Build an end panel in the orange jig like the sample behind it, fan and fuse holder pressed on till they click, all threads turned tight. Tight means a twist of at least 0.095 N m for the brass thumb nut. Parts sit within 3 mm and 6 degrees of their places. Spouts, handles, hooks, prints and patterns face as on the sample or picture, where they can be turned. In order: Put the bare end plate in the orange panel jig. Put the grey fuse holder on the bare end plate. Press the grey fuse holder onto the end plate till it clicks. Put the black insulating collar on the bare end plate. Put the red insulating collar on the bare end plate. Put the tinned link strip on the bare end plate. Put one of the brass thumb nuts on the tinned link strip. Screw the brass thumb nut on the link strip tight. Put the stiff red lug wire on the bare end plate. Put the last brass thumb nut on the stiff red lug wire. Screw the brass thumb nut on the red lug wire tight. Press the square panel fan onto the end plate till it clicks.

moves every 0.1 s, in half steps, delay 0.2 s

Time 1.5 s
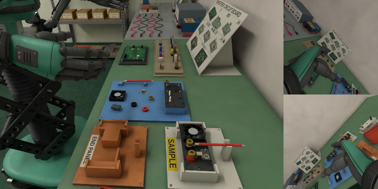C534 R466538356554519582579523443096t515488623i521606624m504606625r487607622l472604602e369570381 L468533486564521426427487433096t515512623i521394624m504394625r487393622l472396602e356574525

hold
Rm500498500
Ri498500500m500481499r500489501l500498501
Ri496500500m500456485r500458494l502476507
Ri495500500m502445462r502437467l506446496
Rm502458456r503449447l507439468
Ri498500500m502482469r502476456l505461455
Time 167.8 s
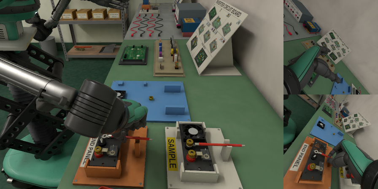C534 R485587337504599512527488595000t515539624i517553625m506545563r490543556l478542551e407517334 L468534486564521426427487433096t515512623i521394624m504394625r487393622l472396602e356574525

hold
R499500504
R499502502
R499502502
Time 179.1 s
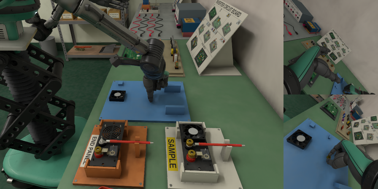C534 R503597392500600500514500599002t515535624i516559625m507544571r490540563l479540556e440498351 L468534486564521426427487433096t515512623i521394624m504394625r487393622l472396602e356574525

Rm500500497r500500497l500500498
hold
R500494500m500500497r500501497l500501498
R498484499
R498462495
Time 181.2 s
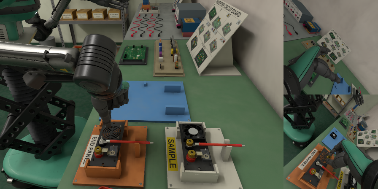C534 R475579340501600501490499599003t515534624i516559625m507545562r490542556l478542551e401523334 L468533486564521426427487433096t515512623i521394624m504394625r487393622l472396602e356575525

hold
hold
hold
hold
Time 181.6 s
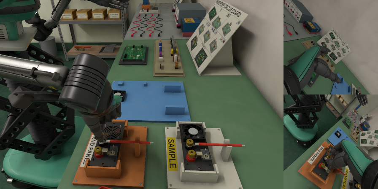C534 R472583335501600500488500599003t515534624i516559625m507545562r490542556l478542551e400523334 L468534486564521426427487433096t515512623i521394624m504394625r487393622l472396602e356575525

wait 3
R499502497
R499504497
R501506498500504500500
R500506500500510500500
R500506500502518501500
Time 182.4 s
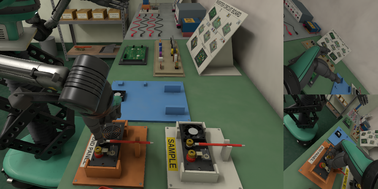C534 R472584335500600500488500599003t515534624i516559625m507545562r490542556l478542551e401523334 L468534486564521426427487433096t515512623i521394624m504394625r487393622l472396602e356575525

R500504500500524500500
R500506500500532500500
R498506499500538500500e465516502
R498504499500540500500
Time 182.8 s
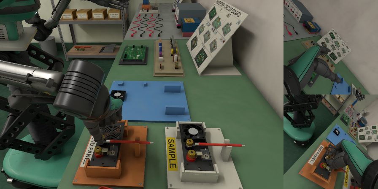C534 R472585335500600501499499600003t515534624i516559625m507545562r490542556l478542551e398525334 L468534486564521426427487433096t515512623i521394624m504394625r487393622l472396602e356575525

R498504499500540500500
R500504500500540500500
R500504500500540500500
R500502500500540500500
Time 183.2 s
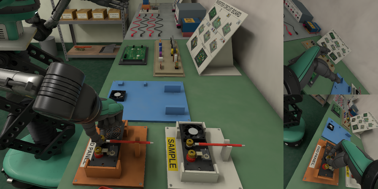C534 R472586335500600501530499596003t515534624i516559625m507545562r490542556l478542551e389530335 L468534486564521426427487433096t515512623i521394624m504394625r487393622l472396602e356574525

R498502499500540500500
R498504499500538500500
R500504500500536500500e465508508
R500502500500524500500
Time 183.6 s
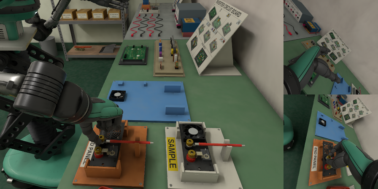C534 R472586335500600500555499584003t515534624i516559625m507545562r490542556l478542551e382534337 L468534486564521426427487433096t515512623i521394624m504394625r487393622l472396602e356574525

hold
Rt503512497r499501500
hold
Rt502509498i501492498
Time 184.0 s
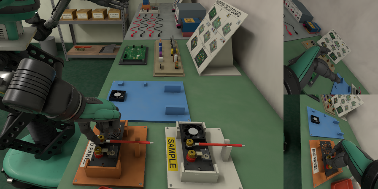C534 R472586335500600500566499575003t515534624i516559625m507545562r490542556l478542551e379534338 L468533486564521426427487433096t515512623i521394624m504394625r487393622l472396602e356574525

Rt500503499i500497499r501500500
Rt499499500i500501500r501499500
Rt499499500
Rt500498500i500502500
hold
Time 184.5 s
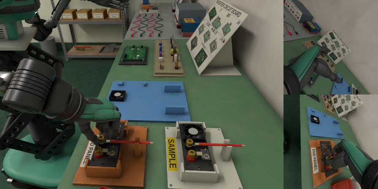C534 R472586335500600500566499575005t515533625i516560625m507545562r491542556l478542551e379534338 L468534486564521426427487433096t515512623i521394624m504394625r487393622l472396602e356574525

hold
Rt500499500m500500501r500500501l500500501
Ri500501500m500499505r500499504l500498504
R500494500m500497506l500499503
R500488500m500499505r499499507l501498505
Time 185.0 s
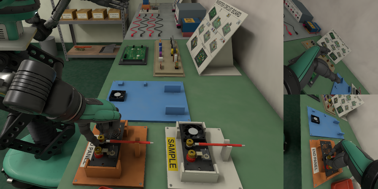C534 R472586335500600501566499575007t515531625i516562625m507545564r491542557l478541552e379534338 L468534486564521426427487433096t515512623i521394624m504394625r487393622l472396602e356574525

R499480502m500498504l500500503
R499476502m500499504r500499504l500500503
R500482500r500500502l500500502
Rm499500502r500500502
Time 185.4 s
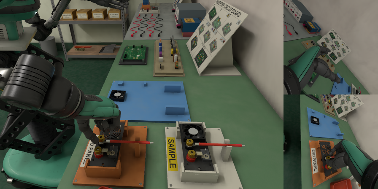C534 R472583335500600500566499575007t515531625i516563625m507542570r490540564l478540557e379533338 L468534486564521426427487433096t515512623i521394624m504394625r487393622l472396602e356574525

Rm499501502
Rl501500501
hold
Rm500501502
Rl500499501
hold
R500500500497494501500t500503500i500498500
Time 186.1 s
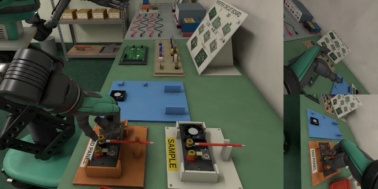C534 R472582335500600500566499575007t515531625i516563625m506543574r490540566l479540559e379533338 L468534486564521426427487433096t515512623i521394624m504394625r487393622l472396602e356574525

R499498502489458507500t500506500i500496500
R500496504477418511500i500496500e572450473
R502496505470396512500t500505500i500495500
R500498504467394509500t500505500i500495500
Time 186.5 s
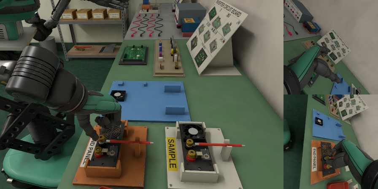C534 R471582335498600495551505586002t515535625i516560625m506544575r490540566l478539560e381532337 L468533486564521426427487433096t515512623i521394624m504394625r487393622l472396602e356574525

R498498506467394503500t500505500i501495500
R496500505468394494500t500505500i501495500e528468493
R494502504470394489500t500502500
R493500502471394485500t500506498i500495498m500500499r500500499l500500499
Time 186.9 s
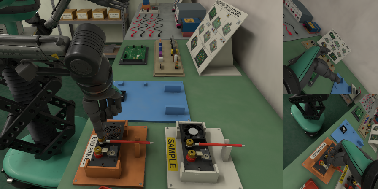C534 R472582335511595471471531591000t515541625i517554626m506544575r490540566l478539560e396520333 L468534486564521426427487433096t515512623i521394624m504394625r487393622l472396602e356574525

R493500502476394478500t501511496i502490496m500500497r500500497l501500497
R492500499481400476500t501510497i501492497
R494500500489436485500t501505499i501496499m500500497r500500497l501501497e459524506
R498498499494474493500m500500497r500500497l500500498
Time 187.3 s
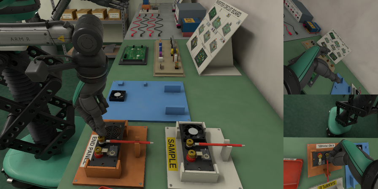C534 R472582335541587473429549550000t515543624i517553625m506544573r490540564l479539558e392520332 L468534486564521426427487433096t515512623i521394624m504394625r487393622l472396602e356575525

R502500501m500500497l500501498
Rt500504498m500500497r500501498
hold
hold
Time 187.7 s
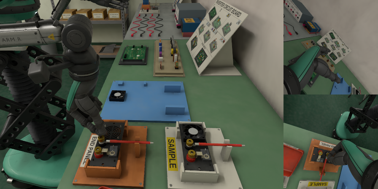C534 R472581335550584478423555533000t515543625i517554626m506544569r490540561l479540555e387524333 L468534486564521426427487433096t515512623i521394624m504394625r487393622l472396602e356574525

hold
Ri500496499
R500502500
R500506500
R498512499t501504498
R497520501
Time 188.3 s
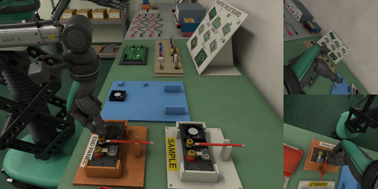C534 R472582335550584478423555533000t515542624i516554626m506544568r490541560l479540555e387524333 L468534486564521426427487433096t515512623i521394624m504394625r487393622l472396602e356574525

R499520504500526500500i501498499
R505518504502572501500t501505498
R511514504502608501500
R513512500502624501500i500504501e532502501
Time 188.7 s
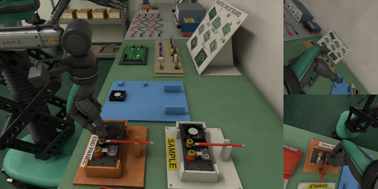C534 R471583336549584475425555537000t515538625i517548624m506544568r490541560l479540555e387524333 L468533487564521426427487433096t515512623i521394624m504394625r487393622l472396602e356574525

R513512499500626500500
R513512494502626501500t500507498
R512512492502626501500t500506498
R508510490500628500500
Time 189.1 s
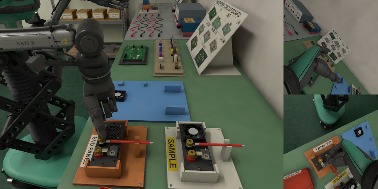C534 R472584336511584446483555582000t515538625i518548623m506544568r490541560l479540555e394525334 L468534487564521426427487433096t515512623i521394624m504394625r487393622l472396602e356574525

R507510488500626500500i499505502e505510504
R503510486501626498500e499508502
R500510487500626500500t500505498i500506502
R499510487500626500500
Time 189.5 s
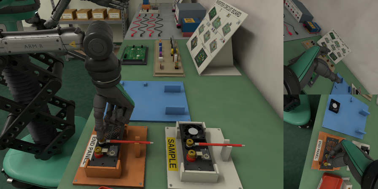C534 R473584335466584458552554566000t514538624i518548623m506544568r490541560l479540555e396526334 L468534487564521426427487433096t515512623i521394624m504394625r487393622l472396602e356574525

R496512488500626500500
R494510487500626500500
R491510490499626502500e477526511
R490510492499626502500t500505498e474528512
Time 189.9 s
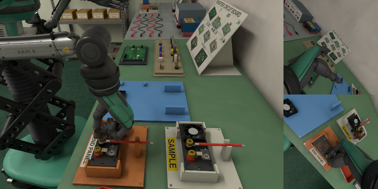C534 R472584334446584499584554503000t514537624i518547623m506544568r490541560l479540555e394530336 L468533486564521426427487433096t515512623i521394624m504394625r487393622l472396602e356575525

R488510493499626502500e472530513
R488510498500626500500t500504498i499507502e472538517
R487510500500626500500e473538520
R489510502501626503500i500507502e479538522
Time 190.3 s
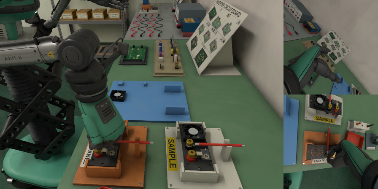C534 R471584333464584541556554437000t514537624i518548623m506544568r490541560l479540555e389536338 L468534486564521426427487433096t515512623i521394624m504394625r487393622l472396602e356575525

R490510505501626503500e485540524
R491508507501626503500e485526518
R493508506501600503500e486504503
R499510504501554503500t500503499e493492495
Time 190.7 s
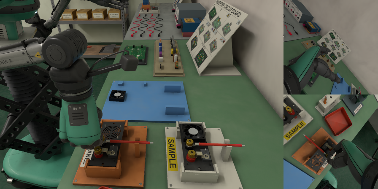C534 R470584334509584554488555417000t514537623i519548622m506544568r490541560l479540555e385543343 L468533487564521426427487433096t515512623i521394624m504394625r487393622l472396602e356575525

Re500494496
hold
hold
Ri499507503
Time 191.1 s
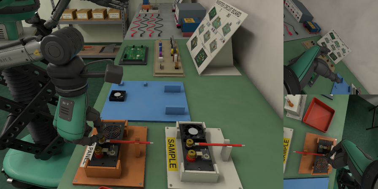C534 R470584335526584548461555426000t514537623i519548622m506544568r490541560l479540555e384542342 L468533487564521426427487433096t515512623i521394624m504394625r487393622l472396602e356574525

hold
R504506501
R504494501e500490494
R505482504500496500500e499474485
R506482500500458500500i500505502e501464479
R507488498500410500500t501506499i501497499m500500501e508462479
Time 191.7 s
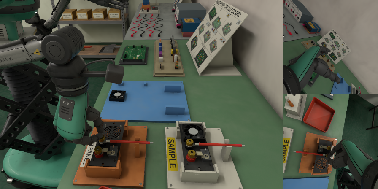C534 R471583335526584548461555426000t514539623i518552624m506544568r490541560l479540555e384540341 L468534486564521426427487433096t515512623i521394624m504394625r487393622l472396602e356574525

R508498496500382500500t501509498i501493497m500500499r500501499l500500499e513464481
R510498497500376500500t500494502i499501501m500500507r500499506l500499505
R509500499500376500500t500495502r500499506
R507500503500376500500i499501501
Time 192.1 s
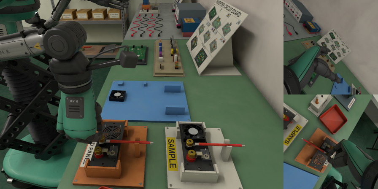C534 R471581335493584554511555417000t514543622i518553625m506544568r490542560l479540554e387532337 L468533486564521426427487433096t515512623i521394624m504394625r487393622l472396602e356574525

R507500505501376498500i500498500
R506498507501376498500t500502500
R504500506501374498500i500498499
R504500508498374499500t501503500i500498499
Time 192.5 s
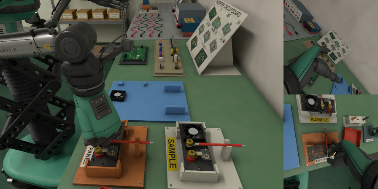C534 R471581334454583530570555455000t514538624i517554626m506544575r490540566l478539560e391528335 L468534486564521426427487433096t515512623i521394624m504394625r487393622l472396602e356574525

R504500508498376499500
R500498511500376500500t500503500e513480494
R497498509503376499500t501501499i500498499m500500499e506486496
R495500509501376498500t501506498i501493498m500500498r500500498l500500498e501488496
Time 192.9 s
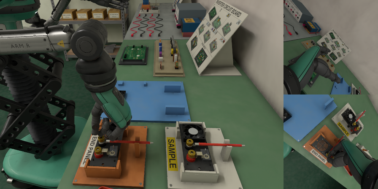C534 R472581334448584484580555525000t515540624i517553625m506544575r490540566l478539560e395524334 L468534486564521426427487433096t515512623i521394624m504394625r487393622l472396602e356574525

R493500506500376500500t501510496i501488496m500500497r500500497l501500497
R492500504500376500500t501504499i500496499m500500497
R492498504500374500500t500502499i500498499m500500497r500500497l501501497
R492500504500376500500t501502499m500500497r500500497
